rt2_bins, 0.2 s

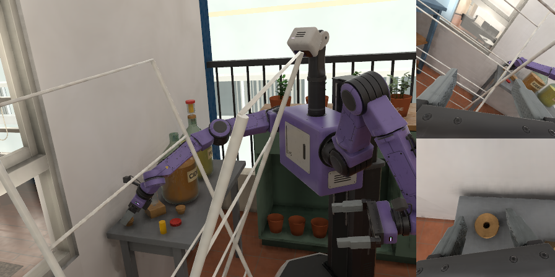R 785 -182 39, 60 -21 -77, -33 -94 0, 68. L 247 470 254, 89 -44 -12, -37 -85 39, 94. Base. Camera 713 1194 780, -20 -93 -32, -97 23 -9

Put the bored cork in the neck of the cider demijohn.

0 128 128 128 128 128 128 71 128 128 128 128 128 128 0 128 128 128
